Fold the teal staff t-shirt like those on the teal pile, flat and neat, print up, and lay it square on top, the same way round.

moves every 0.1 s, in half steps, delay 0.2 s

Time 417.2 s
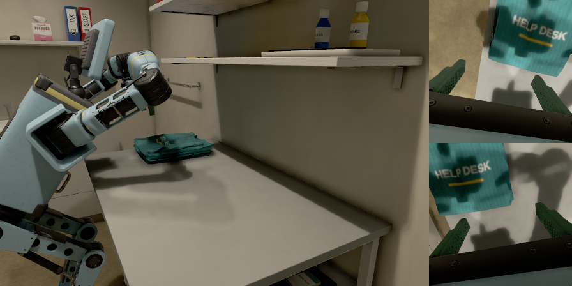C516 R428555572513599509546502411110e449522499 L403556618513599509546502411110e351528670

R500500500
B499500500
B491500500
B477500500
B462500500
B451500500
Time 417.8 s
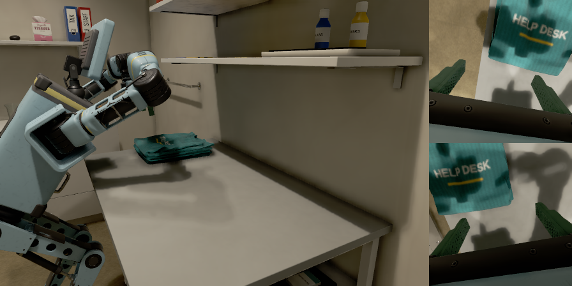C516 R426556571513599508546502411110e447522498 L402557618513599509546502411110e350528670

B446500500
B446500501
B452500501
B462500500
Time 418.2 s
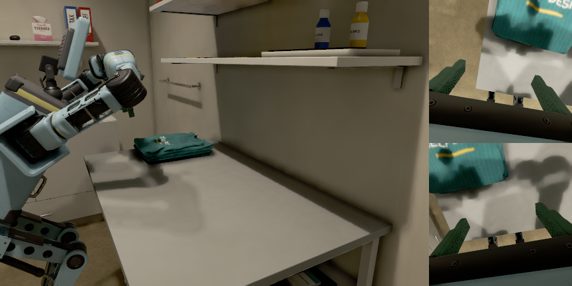C516 R407555560513599509546502411110e430522489 L382556606513599509546502411110e333528660

B477500500
hold
hold
hold
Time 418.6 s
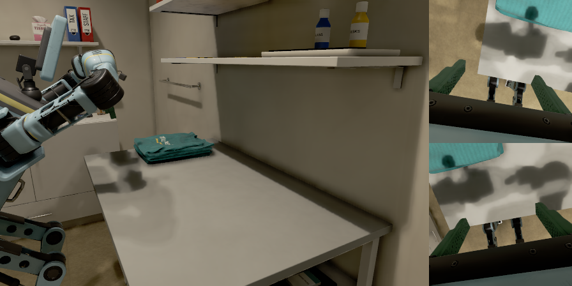C516 R393555553514599509546502411110e415522480 L369556599513599509546502411110e318528651

hold
hold
hold
hold
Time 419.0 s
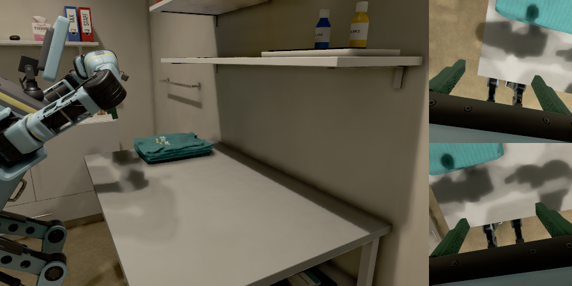C516 R395555553513599509546502411110e416522480 L370556600513599509546502411110e318528652

hold
hold
hold
hold
hold
